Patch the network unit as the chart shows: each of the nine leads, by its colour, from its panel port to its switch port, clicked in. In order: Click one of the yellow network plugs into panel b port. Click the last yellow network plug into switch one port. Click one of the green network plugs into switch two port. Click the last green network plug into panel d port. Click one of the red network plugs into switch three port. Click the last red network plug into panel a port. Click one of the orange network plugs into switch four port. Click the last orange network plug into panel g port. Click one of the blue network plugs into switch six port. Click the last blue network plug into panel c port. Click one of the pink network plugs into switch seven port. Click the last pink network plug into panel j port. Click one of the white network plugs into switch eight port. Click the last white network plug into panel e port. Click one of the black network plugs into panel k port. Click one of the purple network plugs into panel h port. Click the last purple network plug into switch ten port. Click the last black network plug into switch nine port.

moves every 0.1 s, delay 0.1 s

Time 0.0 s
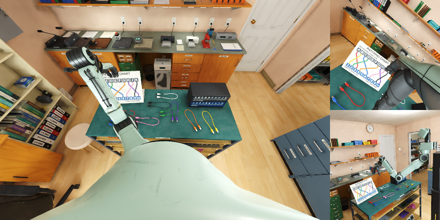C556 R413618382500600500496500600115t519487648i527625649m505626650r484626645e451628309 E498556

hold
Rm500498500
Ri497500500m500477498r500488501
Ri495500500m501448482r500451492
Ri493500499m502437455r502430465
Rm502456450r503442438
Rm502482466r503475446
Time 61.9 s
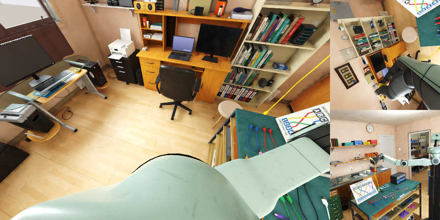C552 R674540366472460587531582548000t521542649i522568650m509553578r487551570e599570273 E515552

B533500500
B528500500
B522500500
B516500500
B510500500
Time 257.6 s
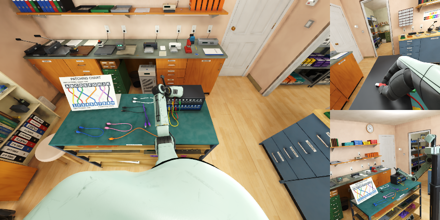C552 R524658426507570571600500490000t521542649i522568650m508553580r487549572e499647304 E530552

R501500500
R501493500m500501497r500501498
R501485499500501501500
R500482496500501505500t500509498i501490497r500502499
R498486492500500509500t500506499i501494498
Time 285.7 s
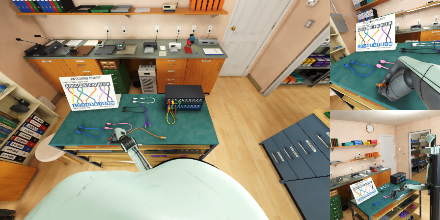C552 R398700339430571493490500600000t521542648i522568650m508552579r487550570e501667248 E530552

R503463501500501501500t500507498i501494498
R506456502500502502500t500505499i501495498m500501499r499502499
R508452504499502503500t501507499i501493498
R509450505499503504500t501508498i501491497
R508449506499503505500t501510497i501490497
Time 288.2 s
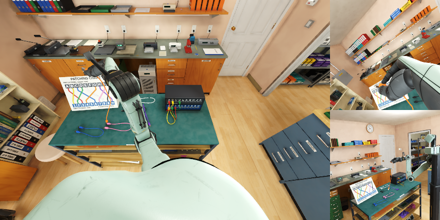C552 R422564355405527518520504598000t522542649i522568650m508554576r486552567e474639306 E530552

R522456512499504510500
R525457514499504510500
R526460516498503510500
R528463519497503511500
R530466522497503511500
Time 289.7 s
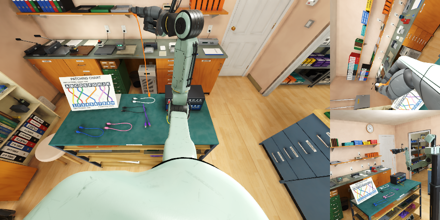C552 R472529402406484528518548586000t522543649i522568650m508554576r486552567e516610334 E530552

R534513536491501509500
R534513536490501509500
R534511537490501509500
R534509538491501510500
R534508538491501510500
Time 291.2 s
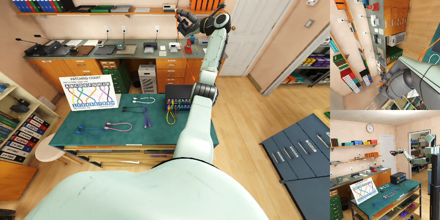C552 R518541451419459542489582557000t522543649i522568650m508554576r486552567e540585337 E530552

Rt499506498i501493498m500500501r500500501
Rm500500502
Rt500507498r500499502
Rm500500502
hold
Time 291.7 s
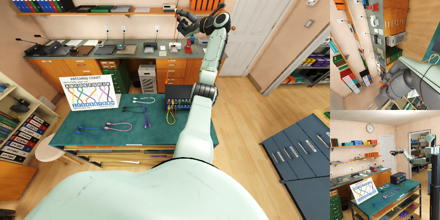C552 R518540451419460543489582556000t519542649i522569651m508554577r486551569e540585337 E530552

hold
hold
hold
hold
hold
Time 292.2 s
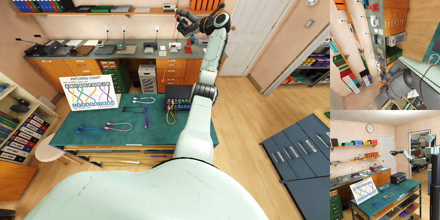C552 R518540451419460543489582556000t519542649i522569651m508554578r486551569e540585337 E530552

hold
hold
hold
hold
hold
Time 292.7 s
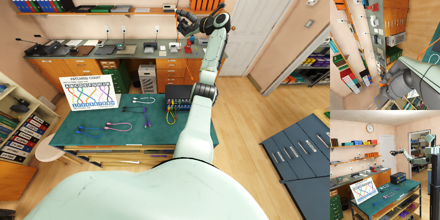C552 R518540451419460543489582556000t519542649i522569651m508554578r486551569e540585337 E530552

hold
hold
hold
hold
R500508497
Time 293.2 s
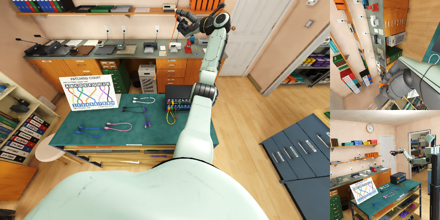C552 R518540451419460543489582556000t519542649i522569651m508554578r486551569e540585337 E530552

R500517493
R500526490500500501500i501492498
R500532486i501493498
R500538480i501492497
R499542475500499500500
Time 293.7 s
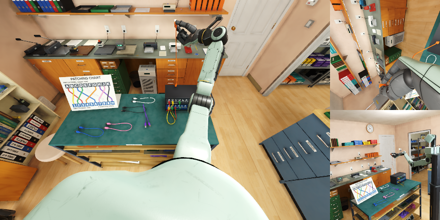C552 R518553445420459543489582556000t519542649i522569651m508554578r486551569e539598334 E530552

R499541469t501509497i501491497m500500499
R499539465t501510497i501490497m500500498r500501499
R499537462t502512497i502488497
R500536461t501512497i502487496r500501498
R500535461500498500500t502514496i503486495m500500499
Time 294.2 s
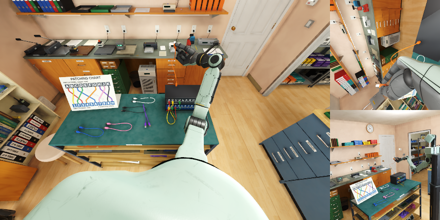C552 R517575427420460543489582556000t519543649i522569651m508554577r486552569e538624320 E530552

R499535460499498500500
R500534460498497500500i502486495
R500534460498496500500
R500534460498496499500
R502535461497496499500
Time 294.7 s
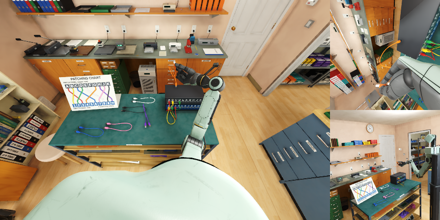C552 R517595405418461542487584553000t519543649i522568650m508554576r486552567e535643302 E530552

R506535462496496499500
R509536463495496498500
R512536465495496498500
R514537467495496499500
R515540472494497498500
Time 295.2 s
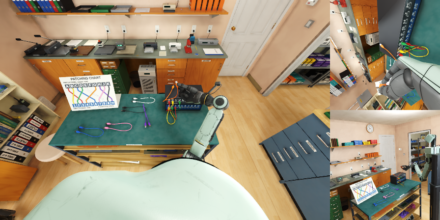C552 R522615384415467541487589544000t519543649i522568650m508554576r486552567e533654285 E530552

R517544479493499498500
R518547488493501498500
R519548496493503498500
R520548499493504498500
R519548499492505498500
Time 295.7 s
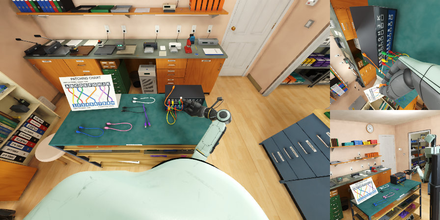C552 R532640377415475546490594533000t519543649i522568650m508554576r486552567e531659275 E530552

R516548500491506498500
R513546502489507498500
R506541503486508499500
R500536505484510500500
R497533506484510500500
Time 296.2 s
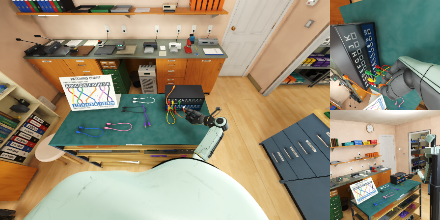C552 R538666378421487561495599514000t519543649i522568650m508554576r486552567e529660271 E530552

R497532507484510500500
R496533510485510500500
R493532515487509500500
R489525521491506500500
R487517524496502499500
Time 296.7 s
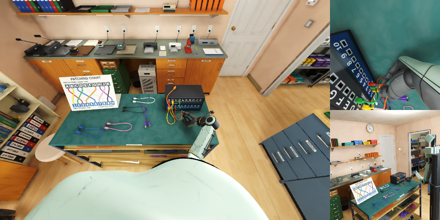C552 R536684385433505574494599488000t519543649i522568650m508554576r486552567e525661272 E530552

R488511521
R492507516
R496503508
hold
Rt501512496i502488496
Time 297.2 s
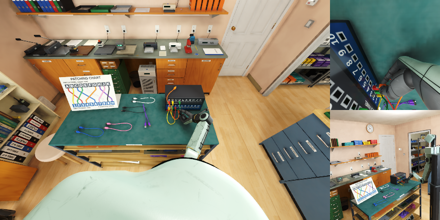C552 R532689393434507575495599486000t519543649i522568650m508554576r486552567e525659277 E530552

Rt501508498i501492498
Rt501507498i501494498m500500501r500499501
R500500501499500500500t501508497i502491497
R501500503498500501500t501510497i502490496
R501501506497499501500i502489497
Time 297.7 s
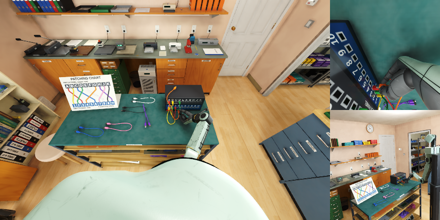C552 R532689394434507575494599485000t519542649i522568651m508554577r486551568e525659278 E530552

R502503509496498501500t501511497i501490497m500500499r500501499
R502503510495498502500
R501503510
R501503509498499500500
R500502506
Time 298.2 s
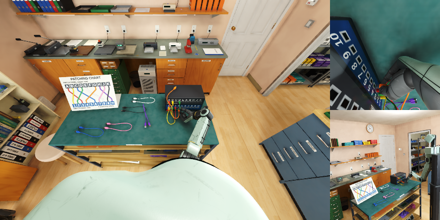C552 R532691398431510572492597479000t519543649i522569651m508554576r486552567e529655285 E530552

R500500505
R500500504
R500500504
R499500503502501500500
R499500503504501500500
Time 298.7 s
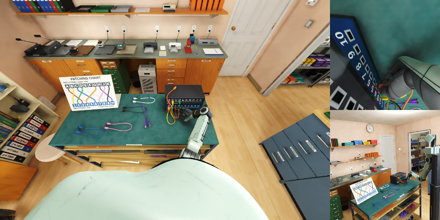C552 R532691401431511572493597479000t519543649i522569651m508554576r486552567e530654288 E530552

R499500504t501512497i502487496
R499500505t502514496i503485495
Rt502516495i503483494
Rt503517494i503480492
Rt503519493i503478491
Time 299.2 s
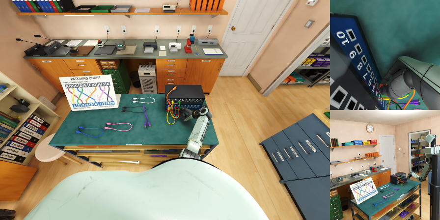C552 R532691402432508573492598482000t518544648i522569651m508554576r486552567e529654288 E530552

Rt504520493i504478491
hold
R499500502
R499501503
R499501504
R499500505
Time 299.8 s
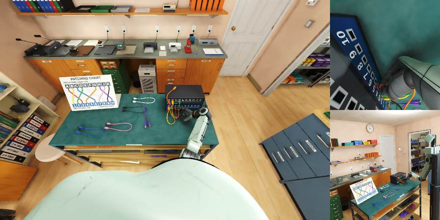C552 R532692402432508573492598482000t518544648i522568650m508554576r486552567e530654288 E530552

hold
hold
R498500502
R498500500
R499500500
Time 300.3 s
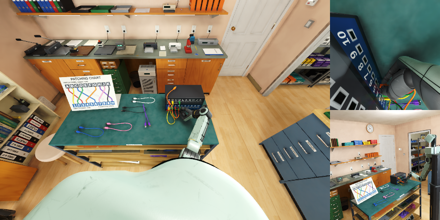C552 R532692403432508573492598482000t517544648i522568650m508554576r486552567e530654288 E530552

hold
hold
Rt502510497i502489496
Rt499500500i500499500
Rt500499500i500501500
hold
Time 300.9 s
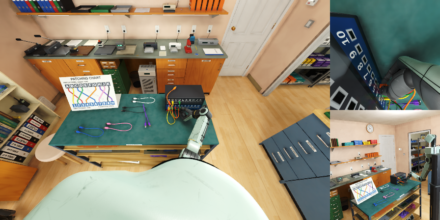C552 R532692402432508573492598482000t517542649i521569651m508554576r486552567e530654288 E530552

Rt501500500i500500499
Rt501499500i500501500
Rt500495500i499505500m500500501r500500501
Rt501493500i499507500m500500502r500498505
Rt501495500i499505500m500499508r500499506
Rt502499500i500502500m500499506r500499506
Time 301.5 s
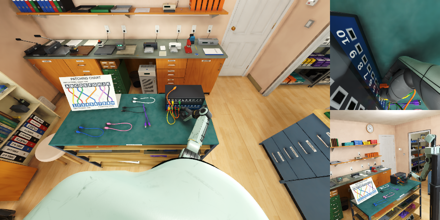C552 R532692402432508573492598482009t518536649i521575650m508553578r486551571e530654288 E530552

Rt501501500m500497506r501499506
Rm500498505r501498505
Rr500498504
hold
R500500499500499499500m499501502r500500501
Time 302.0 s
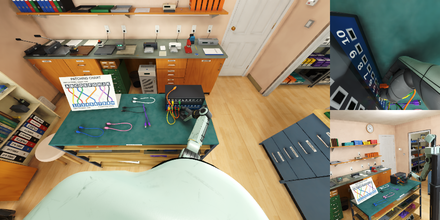C552 R532692402432508573492598482008t519536649i521576650m509550587r486548579e530654288 E530552

R500499498500499497500
R500498497500499496500m500501501
R499498496501499495500m500501501
R499498498501499496500m500501501
hold
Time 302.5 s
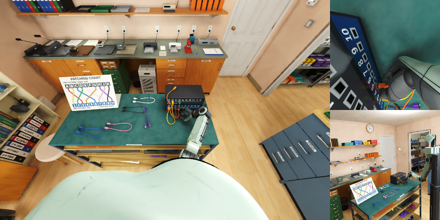C552 R532691401431512571499598482009t519536649i521576650m508552589r487548579e529655287 E530552

hold
hold
Rt500504500i500495500
Rt500505500i500494500
Rt500505500i501493500
Rt500505500i501493500
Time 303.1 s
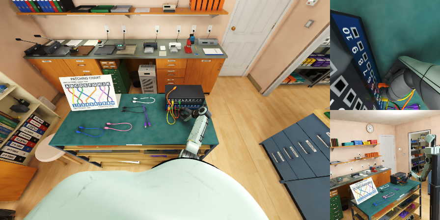C552 R532691401431513571500598482003t519540649i521572651m508552589r487548579e528655287 E530552

Rt500505500i500497500
Rt500505498i501492497
Rt502517493i503480492m500500497r500500498
Rt504529488i506469486m500500496r500500496
Rt504533486i506467484m500500496
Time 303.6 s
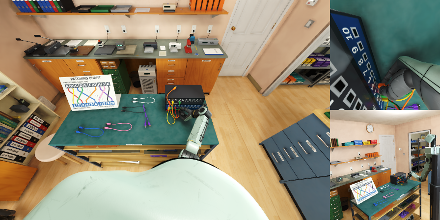C552 R532691401431513571500598482000t519543648i522568650m508552588r487548578e528655286 E530552

Rm500500496r500500496
Ri506467484m500500496r500500497
Rm500500496r500500497
Rm500500496r500501497
R500499501499500500500
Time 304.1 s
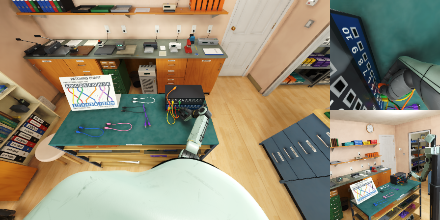C552 R532691401431513571500598482000t519544648i522568650m508552581r487548572e528655286 E530552

R500498503496500500500m500500496r500501497
R500497505494500500500
R499497507494500500500t505531486m500501498r500501498
R498498508494503500500
R495499509495507499500i506466483m500501499r500502499
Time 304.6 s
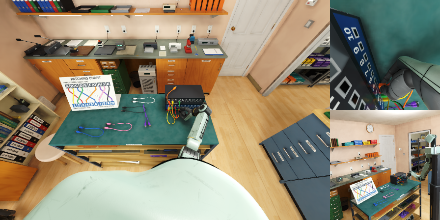C552 R532691402431519570499596473000t518545647i522569651m508553577r487550569e529653291 E530552

R496498510495505499500t506531487i506464483
R499497510494497500500
R502497511494491501500
R503497511496490502500
R501498509
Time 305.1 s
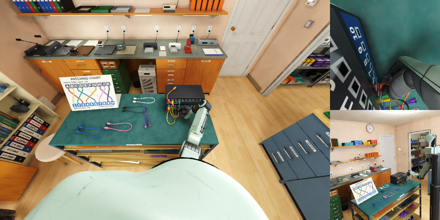C552 R532690404429526565500593463000t514549646i522571652m508554576r487552568e531648297 E530552

R497500506501503499500
R494500504503509497500
R493499503503510497500
hold
R498499506500497501500i507460481r500500499
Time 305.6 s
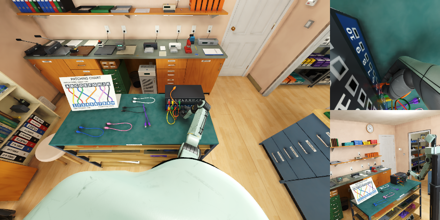C552 R531690404435527571499593464000t515549646i522571652m508554576r487552568e530650295 E530552

R501499507499492502500
R503500507499490502500
R501500506
R497499504501502499500
R494498502502508498500
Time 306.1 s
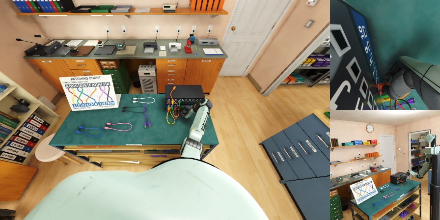C552 R532691404427526564500593462000t513549646i521571652m508554576r487552567e533645300 E530552

R492498502503511498500
R494499503502506499500
R498499505500497501500
R500499506499494501500
R499499505500496500500
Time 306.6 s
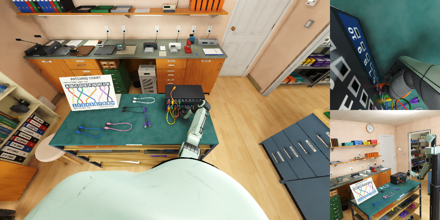C552 R532690404432526569499593463000t514549646i521571652m508554576r487552567e530649296 E530552

hold
hold
R498499505
hold
R497499506
R497499507
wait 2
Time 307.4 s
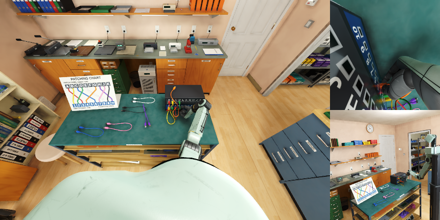C552 R532690405431527567500593463000t513549646i521571652m508554576r487552567e531648298 E530552

hold
R498500504504500500500
R499501501507500500500
R499502498508500500500
R500502497508500500500
R500500497505500500500
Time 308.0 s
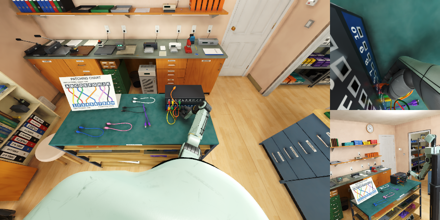C552 R532691404431522569500595470000t515547647i521570651m508554576r487552567e530650293 E530552

R500498499t507531486i507463482
R500499499
hold
hold
Rt505524490i504471488
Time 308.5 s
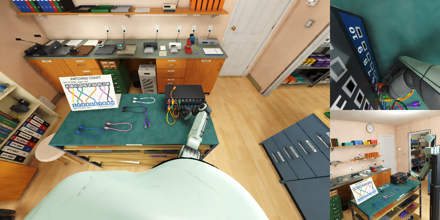C552 R532691403431519570500597474000t515547647i522570651m508554576r487552567e530652291 E530552

Rt502508497i501490497
Rt500499500i499500500
Ri499500500
Rt500499500i500500499
Ri500500499
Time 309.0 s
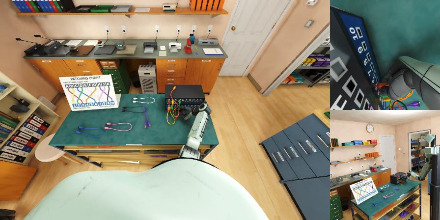C552 R532691403431518570500597474000t515545648i522572652m508554576r487552567e530652291 E530552

Rt500498500i499502499
Rt501493500i499506499m500499503r500498504
Rt503492501i499506499m500500505r500497507
Rt503495501i499503499m500497507r500497508
Ri499499500m500499508r500499507
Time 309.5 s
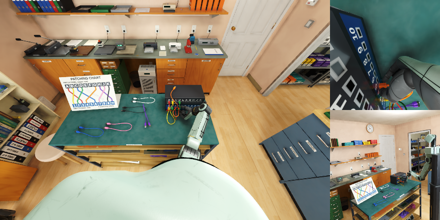C552 R532691403431518570500597474009t517538648i521578650m508553580r487549572e530652291 E530552

Ri500498500m500501505r500500505
R500500499t502500500i500498500m500502504r500500503
R504499496m500500503r500500502
R509498492m500500503
R513496487
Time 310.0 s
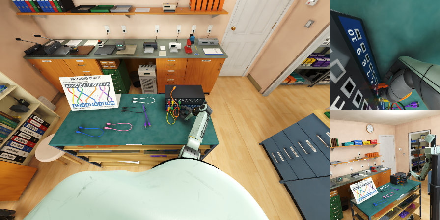C552 R533690402431519570500597474008t520537649i521576650m508552588r487548579e530652291 E530552

R515495484
R516496483
R515496485
R512497488
R509498491
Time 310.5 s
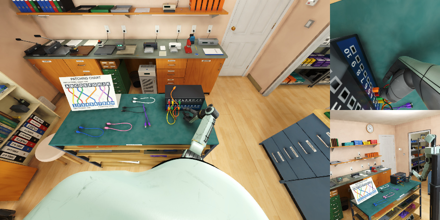C552 R542688394431519570500597474008t520537648i521576650m508553589r487548579e532654286 E530552

R505498495
hold
hold
hold
R502499493
R505497485
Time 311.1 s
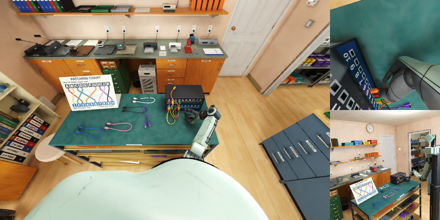C552 R543688392431518570500597474008t520537648i521576650m508553589r487548579e533654285 E530552

R508495476
R510493472
R510491475499499496500
R509490483498497490500
R504491499497495487500
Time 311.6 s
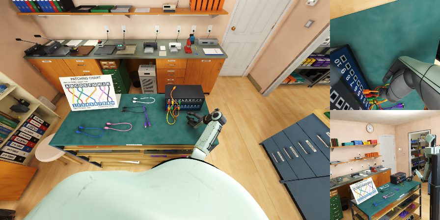C552 R548684380431521570503596474008t520537648i521576650m508553589r487548579e532658278 E530552

R499492514496495485500
R497492520495495484500
R497492519495496483500
R496491518496496483500
R496490517496496484500
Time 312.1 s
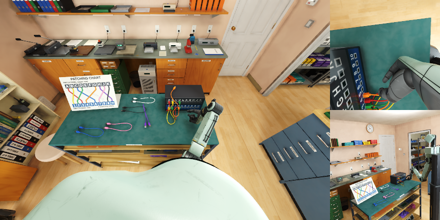C552 R549681384435545561532589468008t520537648i521576650m508553589r487548579e531654285 E530552

R496489516496496484500
R495489515497497483500
R493487514498497483500
R492486511499497483500
R491484508500497482500
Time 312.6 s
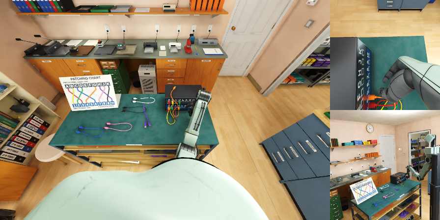C552 R546676392449568553561572466008t520537648i521576650m508553589r487548579e526650295 E530552

R489483506500497483500
R487481504501498483500
R486479503501498483500
R483478502501498483500
R480476503502499483500
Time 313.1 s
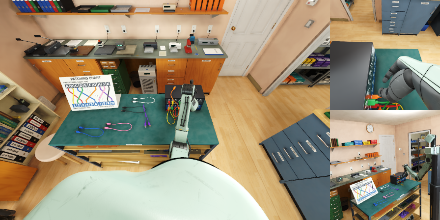C552 R541666395471581552582548471008t520537648i521576650m508553589r487548579e516650298 E530552

R477475506502501483500
R474474512502502483500
R470477522502504484500
R468480530502506485500
R469484534502507487500
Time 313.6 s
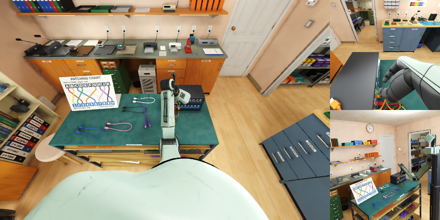C552 R529652401499584555593520470008t520537648i521576650m508553589r487548579e503647304 E530552

R472488535502507490500
R476492532502507492500
R479494527502506493500
R484496521501504495500
R489497514501503496500
